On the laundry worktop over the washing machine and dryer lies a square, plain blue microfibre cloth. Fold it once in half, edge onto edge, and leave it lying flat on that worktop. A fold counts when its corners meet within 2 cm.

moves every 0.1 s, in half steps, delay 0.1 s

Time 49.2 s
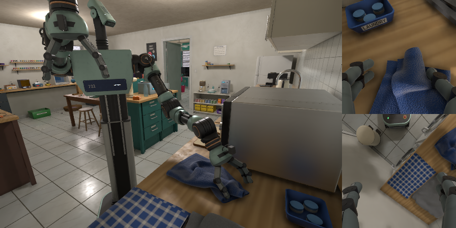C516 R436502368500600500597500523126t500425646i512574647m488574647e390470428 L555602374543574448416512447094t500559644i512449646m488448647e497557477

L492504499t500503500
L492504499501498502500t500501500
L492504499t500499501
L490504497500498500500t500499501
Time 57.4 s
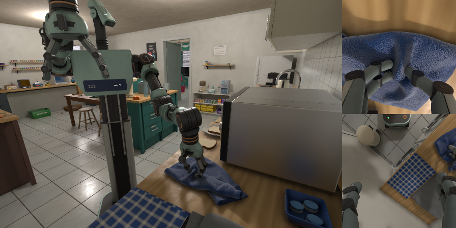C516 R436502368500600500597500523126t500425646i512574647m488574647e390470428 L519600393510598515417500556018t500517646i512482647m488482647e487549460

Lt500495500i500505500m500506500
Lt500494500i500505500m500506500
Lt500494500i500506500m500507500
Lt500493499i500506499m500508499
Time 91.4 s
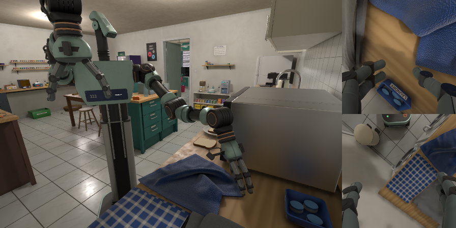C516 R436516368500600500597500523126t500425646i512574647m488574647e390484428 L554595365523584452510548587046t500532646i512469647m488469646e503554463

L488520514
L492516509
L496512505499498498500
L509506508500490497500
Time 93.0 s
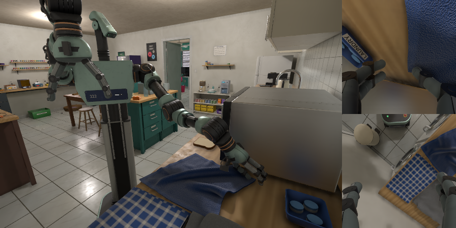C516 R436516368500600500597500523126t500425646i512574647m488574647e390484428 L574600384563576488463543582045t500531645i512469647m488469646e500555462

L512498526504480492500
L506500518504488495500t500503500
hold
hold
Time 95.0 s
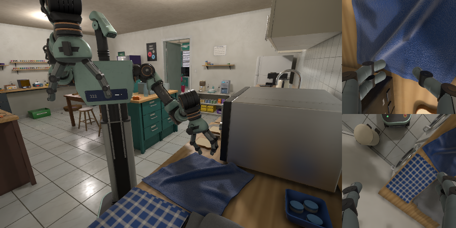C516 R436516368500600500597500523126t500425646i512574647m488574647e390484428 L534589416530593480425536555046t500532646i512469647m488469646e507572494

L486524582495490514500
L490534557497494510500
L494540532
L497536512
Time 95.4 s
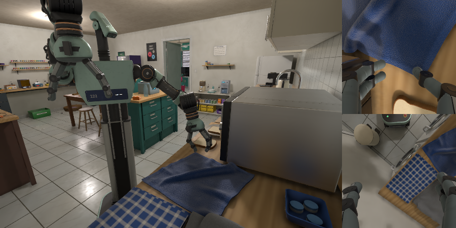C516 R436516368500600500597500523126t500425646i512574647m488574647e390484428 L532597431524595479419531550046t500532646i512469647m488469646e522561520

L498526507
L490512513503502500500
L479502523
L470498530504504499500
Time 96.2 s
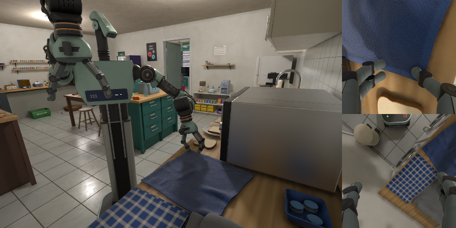C516 R436516368500600500597500523126t500425646i512574647m488574647e390484428 L524601440524596483421529554045t500531645i512469647m488469646e522560527

Lt500503501
hold
hold
L500482503
L498464501
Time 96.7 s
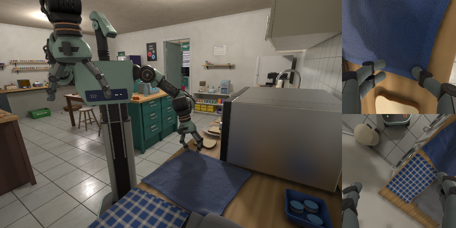C516 R436516368500600500597500523126t500425646i512574647m488574647e390484428 L524600440524596483422529555045t500532645i512469647m488469646e523559527

L491454492497494502500
L484458482493486508500t500499500
L476470471488478511500
L472484466485474513500
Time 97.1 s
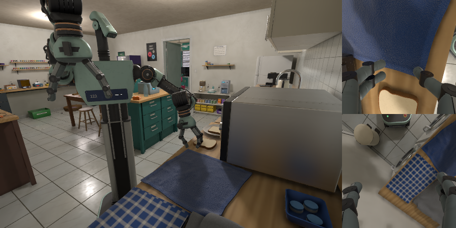C516 R436516368500600500597500523126t500425646i512574647m488574647e390484428 L522592437522596481417528548047t500534646i512469647m488469646e523560522

L471492461483472515500
L471494461485472516500
L470494463485472516500
L470494463483472515500
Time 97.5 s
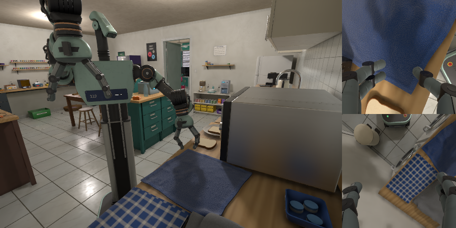C516 R436516368500600500597500523126t500425646i512574647m488574647e390484428 L516591428515596475406522527047t500533646i512469647m488469646e516568515

L470494463483470515500
L470494463485472513500
L470496463485472513500
L470498463485472516500
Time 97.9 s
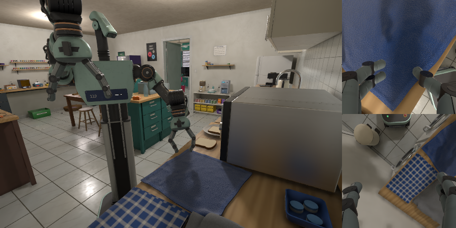C516 R436516368500600500597500523126t500425646i512574647m488574647e390484428 L509590420511594467401513504047t500533646i512469647m488469646e506575507

L469498461486472515500
L467498462491470514500
L466498461496470515500
L466500458502468516500
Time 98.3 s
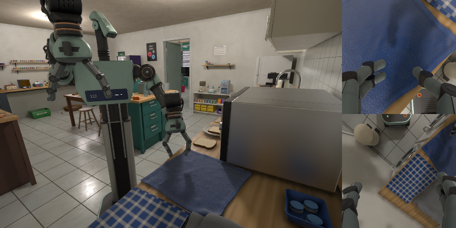C516 R436516368500600500597500523126t500425646i512574647m488574647e390484428 L504590412508592461401502485047t500533646i512469647m488469646e498580501

L464502455505468516500
L464502457505470516500
L465502459503470515500
L465504459502468516500
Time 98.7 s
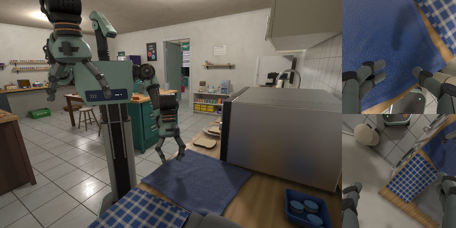C516 R436517368500600500597500523126t500425646i512574647m488574647e390484428 L496591402504594466409489459047t500533646i512469647m488469646e481582484

L465504459503468518500
L465504459505470516500
L466504461503472515500
L469504465502474513500
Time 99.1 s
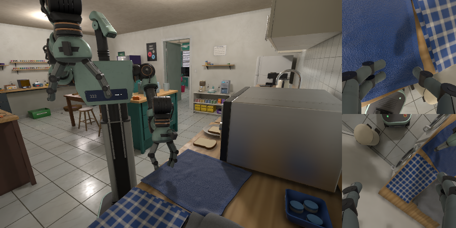C516 R436516368500600500597500523126t500425646i512574647m488574647e390484428 L488593392500595470423481439047t500533646i512469647m488469646e472579475

L475502473501478512500
L484500482500484507500
L491498492
hold
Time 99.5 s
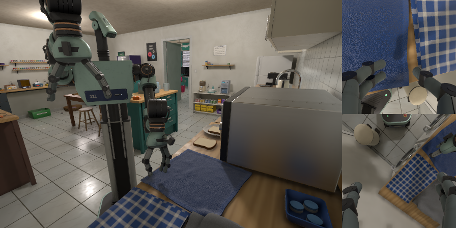C516 R436516368500600500597500523126t500425646i512574647m488574647e390484428 L484594387497596471434476429047t500533646i512469647m488469646e469577471

hold
L500498503500500500500
L500500503
L500506503507500492500
L498512501514498485500
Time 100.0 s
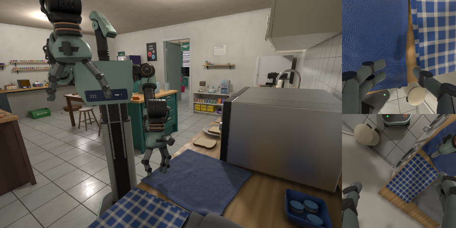C516 R436516368500600500597500523126t500425646i512574647m488574647e390484428 L484594387499596472434479428047t500533646i512469647m488469646e468577471

L496518501520498480500
L496522501523498478500
L497522502522498476500
L497520502519498479500
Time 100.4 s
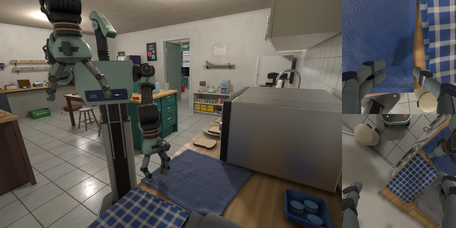C516 R436516368500600500597500523126t500425646i512574647m488574647e390484428 L484599387515598488433501425047t500533646i512469647m488469646e460574466

L498518501510498487500
L500516503t500495499i500504500m500503500
L502510506t500494499i500505500m500504500
L502502506t500495500i500505500m500504501
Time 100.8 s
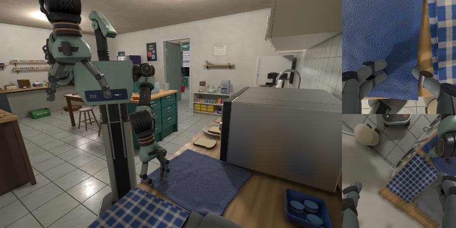C516 R436516368500600500597500523126t500425646i512574647m488574647e390484428 L484602387520598492434508425041t500530645i512472647m488471646e458573465

L502500506t500496500i500505500m500504500
L502500506t500496500i500505500m500505500
L505500506t500495500i500505500m500505500
L505500506i500505500m500505500
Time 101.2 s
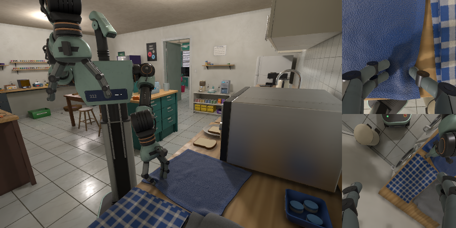C516 R436516368500600500597500523126t500425646i512574647m488574647e390484428 L485603388520598492434508425031t500525645i512477647m488476646e458574466

L502498506t500496500i500505500m500505500
L502498506t500496500i500505500m500505500
L502500506t500496500i500505500m500505500
L502500506t500496500i500505500m500505500
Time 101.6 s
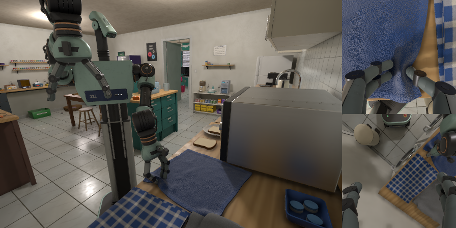C516 R436516368500600500597500523126t500425646i512574647m488574647e390484428 L486603389520598492434508425021t500520645i512483647m488481646e459574466

L502498506t500496500i500505500m500505500
L503500508t500496500i500505500m500505500
L503500508t500496500i500505500m500505500
L502498506t500496500i500505500m500505500
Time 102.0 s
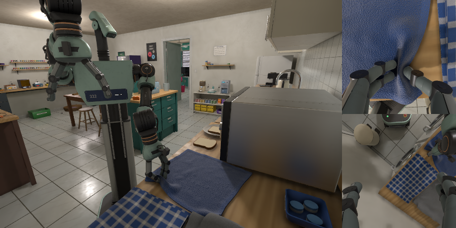C516 R436516368500600500597500523126t500425646i512574647m488574647e390484428 L487603390520598492434508425012t500516645i512488647m488486646e459575467

L502500506t500496500i500505500m500504500
L504500505t500496500i500505500m500505500
L504500505t500496500i500505500m500505500
L502500506t500495500i500506499
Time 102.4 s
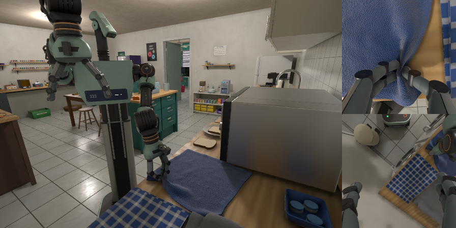C516 R436516368500600500597500523126t500425646i512574647m488574647e390484428 L488602391520598492434508425003t500512646i512493647m488491646e460575468

L501500504t500495500i500507499m500505500
Lt500499499m500505500
R496500505 Lm500505500
L500498503t500495498i500505498m500502499
L501490504494502505500t500490497i500506497m500503498
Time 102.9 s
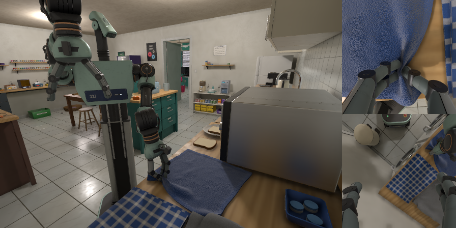C516 R436516368500600500597500523126t500425646i512574647m488574647e390484428 L488602391520598492434508425002t500514647i512495648m488494647e460576468

L502482506484502512500t500487495i500508496m500505497
L507472510477502517500t500487495i500509496m500507497
L508464511473502520500
L506466511474502519500
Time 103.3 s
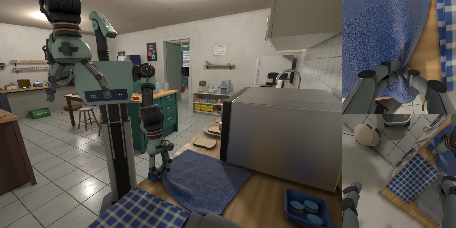C516 R436517368500600500597500523126t500425646i512574647m488574647e390484428 L489598392511597480433493426000t500512646i512495648m488494647e468579474

L504474509481502514500
L501486504489502508500
L498492501
hold
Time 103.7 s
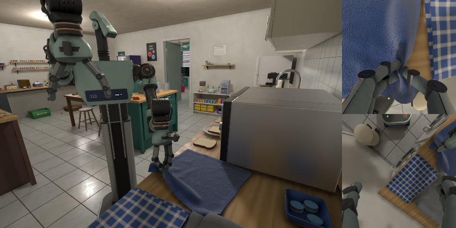C516 R436516368500600500597500523126t500425646i512574647m488574647e390484428 L490594393502595468434477429000t500512647i512495648m488494647e474580478

hold
hold
L503484508495500504500
L510468513490502507500
